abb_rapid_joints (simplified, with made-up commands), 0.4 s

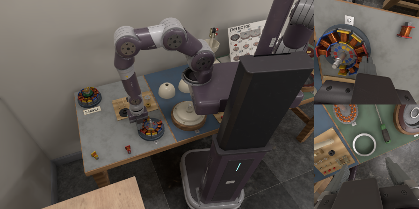R joints 40 -6 46 123 0 18 -40, 232 -333 248, 0 0 -100, 0 -100 0, 94. L joints 96 47 33 107 -2 -7 100, 31 467 64, 0 0 -100, -26 97 0, 2. Torso joints 819. Base. Camera -665 403 967, 68 -3 -73, -8 -100 -3
T_ROB_R: MoveAbsJ [40.0,-6.4,45.8,122.8,0.0,17.8,-40.0], v10, fine, tool0;
T_ROB_R: g_MoveTo 94.0;
T_ROB_L: MoveAbsJ [96.2,46.8,33.5,106.8,-1.5,-7.1,100.5], v10, fine, tool0;
T_ROB_L: g_MoveTo 1.9;
Set_torso [818.7];
Set_base [0.0,0.0,0.0];

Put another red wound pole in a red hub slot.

T_ROB_R: MoveAbsJ [39.9,-6.4,45.8,122.8,0.0,17.8,-39.9], v10, fine, tool0;
T_ROB_L: MoveAbsJ [95.9,47.7,33.9,106.0,1.0,-7.6,98.6], v20, fine, tool0;
T_ROB_L: g_MoveTo 14.9;
Set_base [0.1,-0.2,0.0];
